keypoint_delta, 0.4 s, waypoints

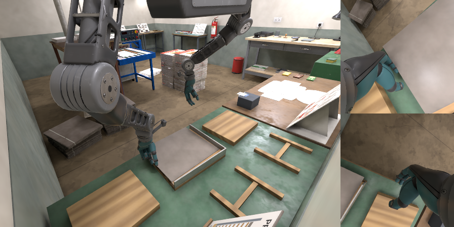R 133 496 969, 44 67 -59, -32 74 60, 60, tips 15 9 124, 23 84 125, 6 85 126, -10 40 66. L -99 596 566, 31 84 -44, 49 -54 -69, 20, tips 15 -22 124, 15 -71 125, 6 -44 74, -10 -40 66. Base. Camera 1465, -2 51 86, 100 4 0

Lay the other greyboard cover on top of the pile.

R526497529504488494504499496t500500500i500500500m500499499r500500500 L501497503504497497499502503t500500500i500500500m500500500r500500500 B500500500
